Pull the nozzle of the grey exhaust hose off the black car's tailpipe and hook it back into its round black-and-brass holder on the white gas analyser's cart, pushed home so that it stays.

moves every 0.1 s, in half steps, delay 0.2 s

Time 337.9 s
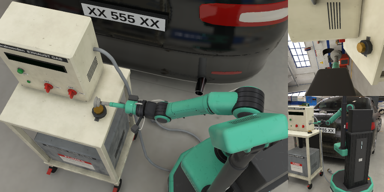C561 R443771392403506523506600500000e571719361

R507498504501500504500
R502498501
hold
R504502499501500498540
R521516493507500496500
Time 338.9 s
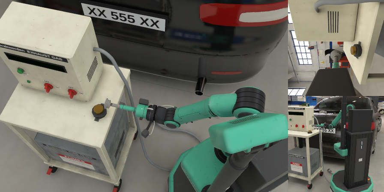C561 R454780390403505524508599513040e575720360

R539576486523494471500
R534572489521494469500
R531570492521494469500
R528570495519492468500
R525568499517492467500
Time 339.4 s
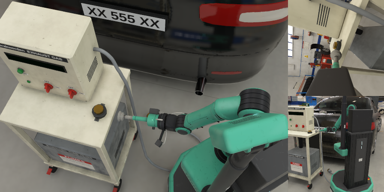C561 R465799386406525522531589534040e577720360

R523566500517492467500
R522562504519490468500
R521560508517490467500
R521556512517490467500
R521554512517488467500
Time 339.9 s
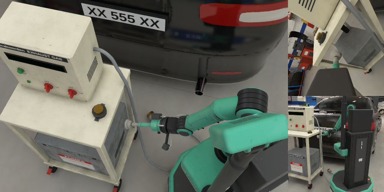C561 R471817386414547521551569552040e574720360

R522550517517488469500
R523548521517488469500
R525546524517486469500
R526544526517486469500
R529540531517484469500
